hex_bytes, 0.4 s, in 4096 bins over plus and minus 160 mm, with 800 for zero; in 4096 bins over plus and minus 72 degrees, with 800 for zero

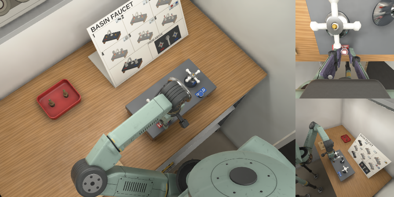R 132 1237 422, 0 100 0, 77 0 64, 21. Base. Camera 1328, 4 92 38, 100 -5 0

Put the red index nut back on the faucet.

8077FA63C8007FE7D0E86800800800
